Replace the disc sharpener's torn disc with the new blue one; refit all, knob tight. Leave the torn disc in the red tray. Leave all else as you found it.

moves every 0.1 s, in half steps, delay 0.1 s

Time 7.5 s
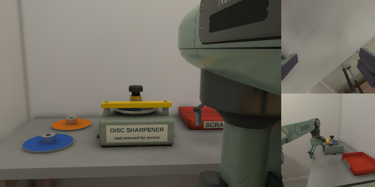C510 R556559422505600508576502435120e631521376

hold
R500494500
R500480500e500482500
R500466500e500464500
R500460500e500456500
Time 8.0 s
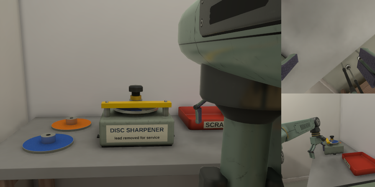C510 R556555422505600508576502435120e630517376

R500466500e502464501
R500480500e502478501
R500494500
hold
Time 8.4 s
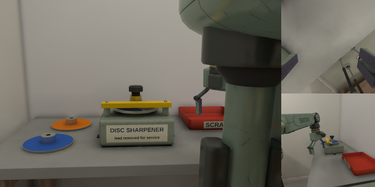C510 R556551422505600508576502435120e631512376

hold
hold
R490486505499516502460
R476470513497530501460
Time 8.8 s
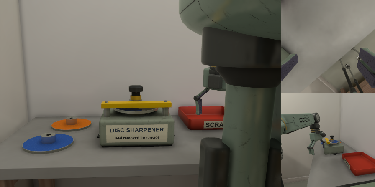C510 R556549422505600508573502432120e630510376

R454458526497538501460e451462538
R433454537499538502460e439476566
R423454542498536503462e431488580
R419454545498536503500e423482573
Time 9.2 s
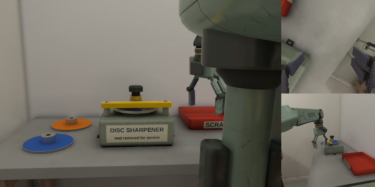C510 R543540429505600504551501414091e617504388

R418456546498536503500e418488570
R418460546499536502500e416484557
R418464546501536503500e414474541
R416464545501536503500e413478536
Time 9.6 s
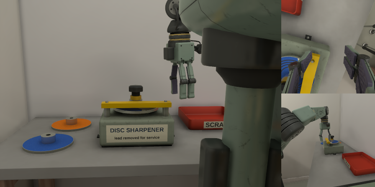C510 R525531440504600501526500403071e599500401

R416462545501536503500e407492542
R415464547501536503500e402502541
R416466550502538504500e399504535
R414468549502538504500e396504528
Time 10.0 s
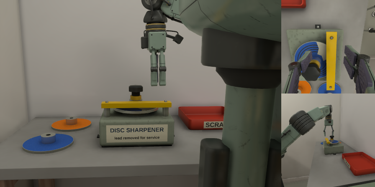C510 R507523450502600500498500400071e577499409

R425474543502536504500e404504519
R435484538502534504500e419504510
R459498525502520504500
R481508512502506501500
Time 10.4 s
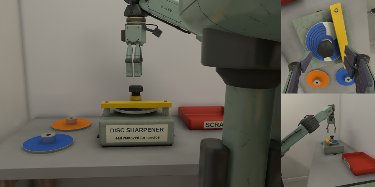C510 R493519457500600499476499403071e559500412

R497510505
R501504503502500501500
hold
hold
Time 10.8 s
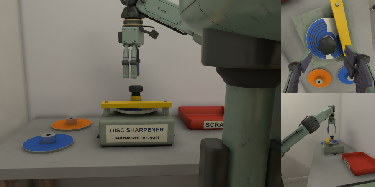C510 R493520458500600500475500403071e559500412

R502508501
R503520499500498500500
R504534500500496500500
R506540501500494500500
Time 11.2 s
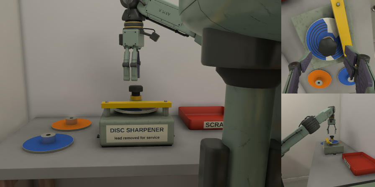C510 R493524458500600501477501403071e562502413

R506536501
R504524500498498499500
R503512499
hold
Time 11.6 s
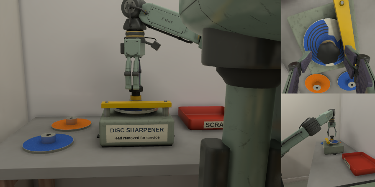C510 R494530458501600500479500402071e565504415

hold
hold
R502508501
R503512499501500503468
R502510501
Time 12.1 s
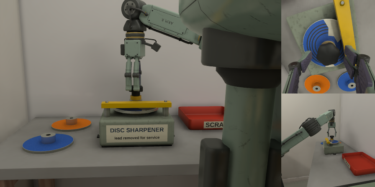C510 R495531458500600500479500402069e566505415

hold
R498500499
hold
hold
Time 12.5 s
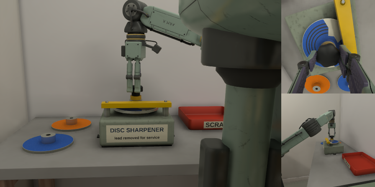C510 R494532458499600500479500402047e567505415

hold
hold
hold
hold
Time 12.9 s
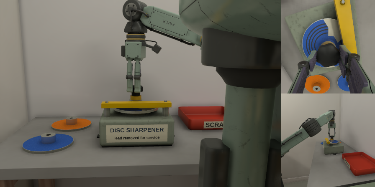C510 R494532458499600500479500402046e567505415

R500500500500500500490
hold
hold
hold
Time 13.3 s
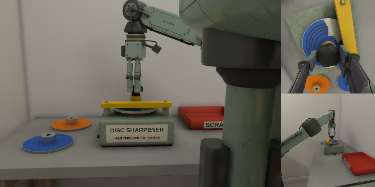C510 R494532458499600500479500402046e567505415

hold
R500500500500482500500
R500500500500460500500
R500500500500432500500
R500500500500410500500
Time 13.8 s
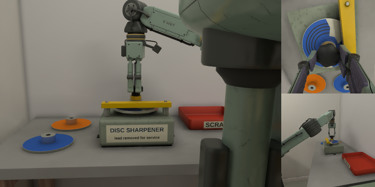C510 R494532458499600500499500400046e566506416

R500500500500396500500
R500500500500396500500
R500500500500394500500
R500500500500394500500
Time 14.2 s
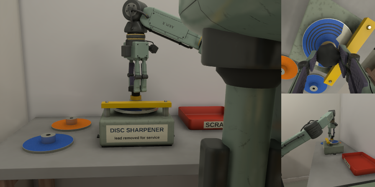C510 R494532458500600499560500420046e566509417

R500500500500394500500
R500500500500396500500
R500500500500398500500e500500500
R500500500500396500500
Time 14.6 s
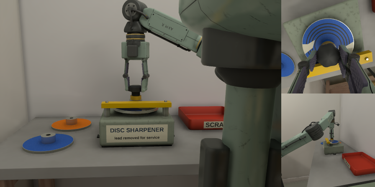C510 R494532458500600499600500495046e565511419

R500500500500396500500e502496497
R500500500500394500500
R500500500500394500500e501498498
R500500500500396500500
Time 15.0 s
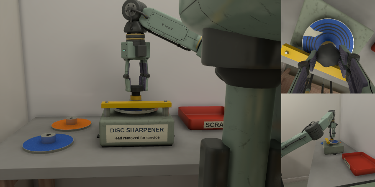C510 R494532458501600500575500566046e565511419

R500500500500394500500e504498498
R500500500499396502500
R500500500499396502500e503500499
R500500500499392502500
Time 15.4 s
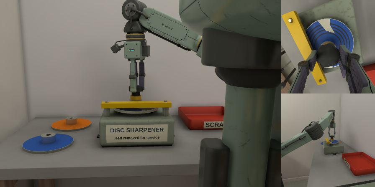C510 R495532458501600500517500599046e565511419

R500500500499396502500e503500499
R500500500500396500500
R500500500500396500500e500498500
R500500500500396500500
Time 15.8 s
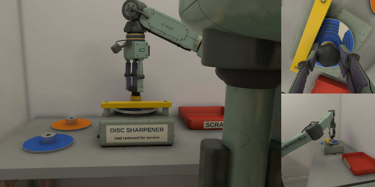C510 R494532458500600501435500576046e565511419

R500500500500394500500e500498500
R500500500500394500500
R500500500498394499500e498498499
R500500500498394499500
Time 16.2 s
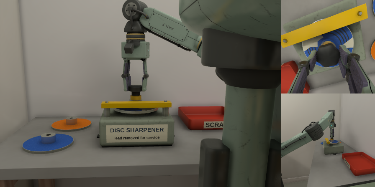C510 R494532458500600501400500508046e565511419

R500500500500394500500e500498500
R500500500500404500510
R500500500500438500500e498496499
R500500500500476500500
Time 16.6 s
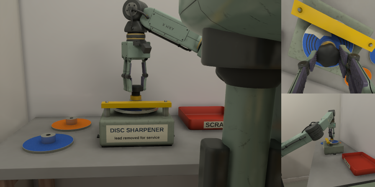C510 R494532458499600500420500441047e565512419

hold
R500500500500508500500
R500500500500546500500
R500500500500588500500
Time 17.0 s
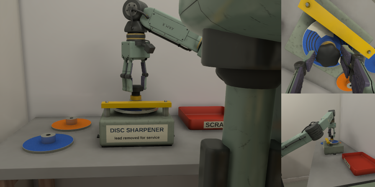C510 R494532458499600500419500442056e565511418

R500500500500608500500
R500500500500610500500
R502500501500612500500
R502500501500612500500
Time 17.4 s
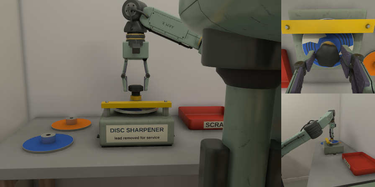C510 R494532458500600501401500516056e566507416

R500498500500612500500
R498500499499612502500
R500500500499614502500
R500500500500614500500e500492496
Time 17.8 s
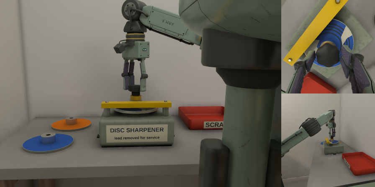C510 R494532458500600500445500583056e566503414

R500500500500614500500
R500500500500612500500e500498500
R500500500500612500500e500502500
R500500500500610500500e500500500
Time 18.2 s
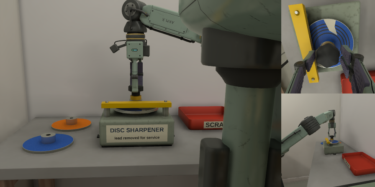C510 R495531458500600500525500597056e566502414

R500500500500614500500e499502502
R500500500500614500500
R500500500500610500500e499504502
R500498500500612500500
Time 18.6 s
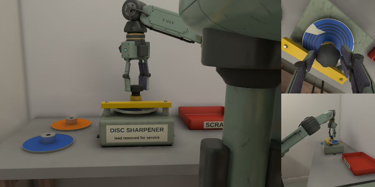C510 R494532458500600500583500555056e566502413

R500502500500612500500e501502503
R500500500500614500500e501502503
R500500500500610500500e500500500
R500500500500612500500e500502500
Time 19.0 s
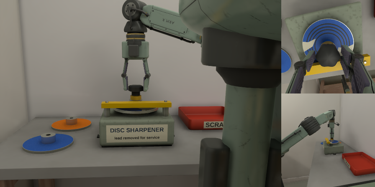C510 R494532458500600500594500466056e566502414

R500500500500612500500
R500500500500614500500e501502503
R500498500500612500500
R500502500500606500500
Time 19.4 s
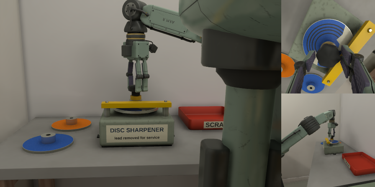C510 R494531458500600500538500408056e567502413

R500500500500564500500e500494496
R500500500500522500500
hold
hold
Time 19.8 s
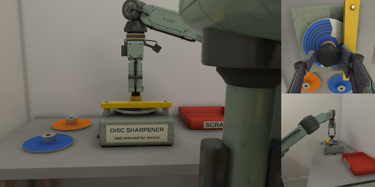C510 R494532458500600500499500400056e567501413

R501498498500500500488
hold
R500500500
hold
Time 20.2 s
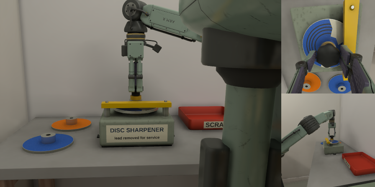C510 R495531458500600500499500400048e567501413

R500500500500492500500
R500500500500454500500
R500500500500412500500
R500500500500392500500
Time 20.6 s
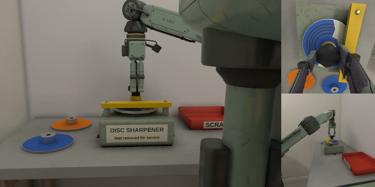C510 R495531458500600500533500405047e567503414

R500500500500390500500
R500500500500388500500
R500500500500386500500
R500500500500386500500
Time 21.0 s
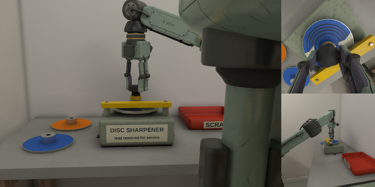C510 R495531458500600500591500459047e566507416

R500500500500386500500
R500500500500390500500
R500500500500386500500
R500500500500386500500e498508503
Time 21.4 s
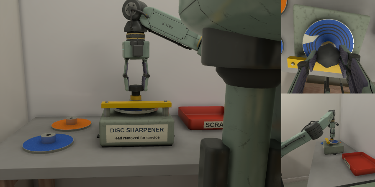C510 R494531458500600500596500530047e565510418

R500500500500386500500
R500500500500388500500e500498500
R500500500500388500500
R500500500500388500500e501498498
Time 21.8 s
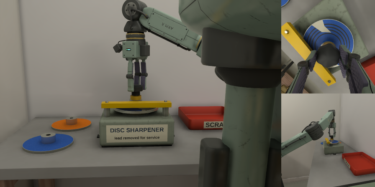C510 R494531458500600500532500595047e565511419

R502500501500388500500
R502500501500388500500e501498498
R502500501500388500500
R502500501500386500500e501498498
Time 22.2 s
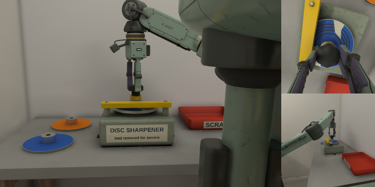C510 R494531458500600500451500587047e565511419

R502500501500390500500
R502500501500386500500e503498499
R502500501500386500500
R502500501500388500500e501498498
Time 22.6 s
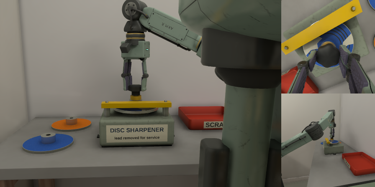C510 R494531458500600500403500523047e565511419

R501500503500388500500e502496497
R501500503500390500500
R499500502500396500510e500502500
R499500502500432500509
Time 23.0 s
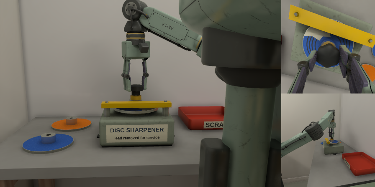C510 R495531458500600500415500447048e565511419

hold
hold
R500500500500508500500
R500500500500546500500
